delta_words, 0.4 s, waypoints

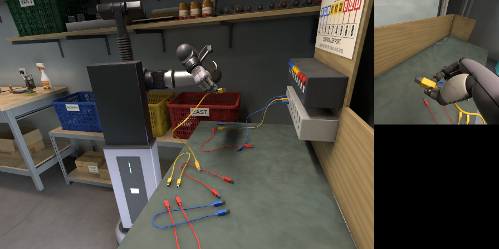R 92 197 766, 61 79 -8, -13 0 -99, 1, tips 15 30 104, 16 49 105, 6 38 53, -9 36 46. Base. Camera 521, -3 39 92, 100 7 0

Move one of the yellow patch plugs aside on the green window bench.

R right 52 down 92 near 50 tipaway 7 cw 3 tipright 4 close 1t504524489i503475487m500500501r500500500 B500500500
